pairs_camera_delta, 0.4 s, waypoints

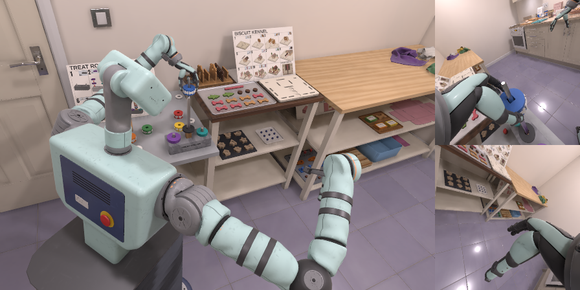R 343 137 914, -8 75 65, 53 -53 67, 81, tips 13 -10 103, 18 89 104, 3 90 105. L -120 -242 1217, 1 97 26, -98 6 -19, 32, tips 13 -8 104, 13 -68 106, 5 -38 53. Base. Camera 942, 8 -75 -65

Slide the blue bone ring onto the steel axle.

R: position x=+0 y=+0 z=+0 thumb thumb_x=+0 thumb_y=+0 thumb_z=+0 index index_x=+0 index_y=+0 index_z=+0 | L: position x=-3 y=+26 z=+23 grip=-15 thumb thumb_x=+1 thumb_y=-10 thumb_z=+0 index index_x=+1 index_y=+9 index_z=-1 middle middle_x=+0 middle_y=+0 middle_z=-1 | base forward=+0 left=+0 turn_left=+0.0
